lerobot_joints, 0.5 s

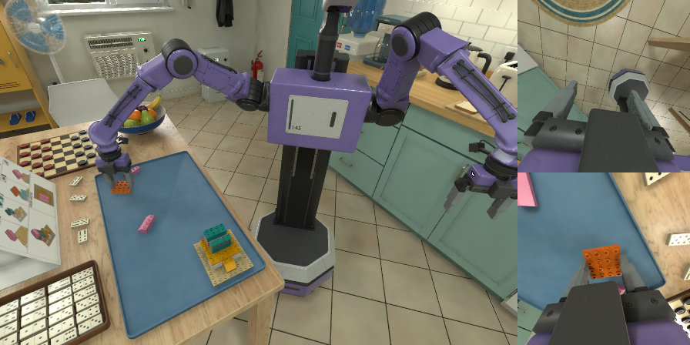R joints 139 35 -43 82 26 -54 -62, 371 -657 69, 1 0 -100, 27 -96 0, 57. L joints 156 -12 -36 106 46 -73 -23, 442 406 241, 0 0 -100, 0 -100 0, 94. Torso joints 663. Base. Camera 1012 -56 720, -78 -12 -62, -18 98 3
{"right_j1.pos": 138.7, "right_j2.pos": 34.7, "right_j3.pos": -43.5, "right_j4.pos": 82.3, "right_j5.pos": 26.1, "right_j6.pos": -54.4, "right_j7.pos": -62.3, "right_grip.pos": 60, "left_j1.pos": 156.0, "left_j2.pos": -11.6, "left_j3.pos": -35.8, "left_j4.pos": 106.4, "left_j5.pos": 46.3, "left_j6.pos": -73.1, "left_j7.pos": -22.9, "left_grip.pos": 100, "t1.pos": 663.5, "forward.pos": 0.0, "left.pos": 0.0, "turn_left.pos": 0.0}

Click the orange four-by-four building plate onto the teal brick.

{"right_j1.pos": 145.1, "right_j2.pos": 12.6, "right_j3.pos": -34.3, "right_j4.pos": 102.0, "right_j5.pos": 27.8, "right_j6.pos": -50.4, "right_j7.pos": -58.1, "right_grip.pos": 49, "left_j1.pos": 156.0, "left_j2.pos": -11.6, "left_j3.pos": -35.8, "left_j4.pos": 106.4, "left_j5.pos": 46.3, "left_j6.pos": -73.2, "left_j7.pos": -22.9, "left_grip.pos": 100, "t1.pos": 663.2, "forward.pos": -0.1, "left.pos": 0.0, "turn_left.pos": 0.0}
